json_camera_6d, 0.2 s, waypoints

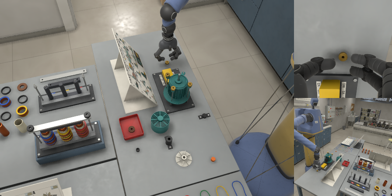R 127 -246 1743, 3 55 83, 97 -23 12, 31, tips 0 -28 159, 15 25 160, -15 26 160. Base. Camera 1357, 0 -56 -83
{"arm": {"position": [0.127, -0.246, 1.743], "rotation": [-0.256, -0.801, 0.540, 0.966, -0.229, 0.118], "gripper": 0.031, "thumb": [0.000, -0.028, 0.159], "index": [0.015, 0.025, 0.160], "middle": [-0.015, 0.026, 0.160]}, "base": [0.000, 0.000, 0.000]}

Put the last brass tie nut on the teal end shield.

{"arm": {"position": [0.127, -0.239, 1.752], "rotation": [-0.255, -0.801, 0.541, 0.966, -0.228, 0.118], "gripper": 0.031, "thumb": [0.000, -0.028, 0.159], "index": [0.015, 0.025, 0.159], "middle": [-0.015, 0.026, 0.160]}, "base": [0.000, 0.000, 0.000]}
